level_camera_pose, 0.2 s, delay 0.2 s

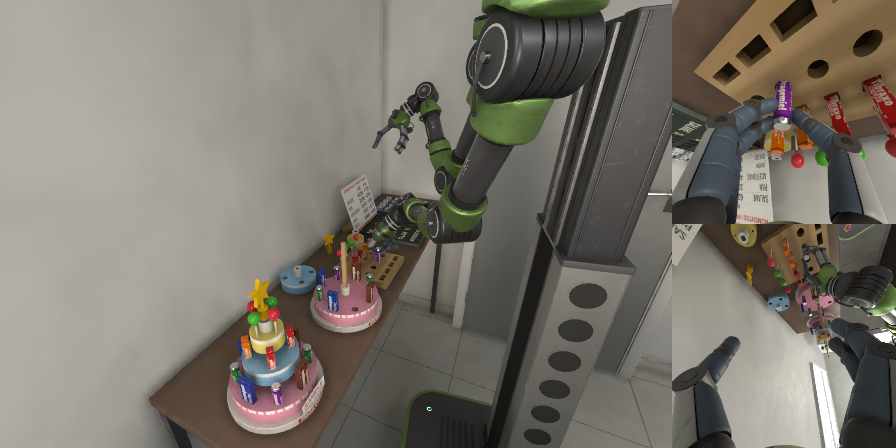R 184 251 1221, -47 79 -40, 65 0 -76, 100, tips 0 -59 146, 12 58 147, -12 58 147. L 134 615 1059, -16 91 39, -93 0 -37, 13, tips 0 16 146, 12 -15 147, -12 -14 147. Base. Camera 1514, -2 42 91, 100 5 0
R546563555453579460565500424100t500500500i500500500m500500500 L533654515484591539407500463013t500500500i500500500m500500500 B500500500

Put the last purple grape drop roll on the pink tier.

Rt500499500 L533651515484591539407500463000t500491496i500507498m500505498
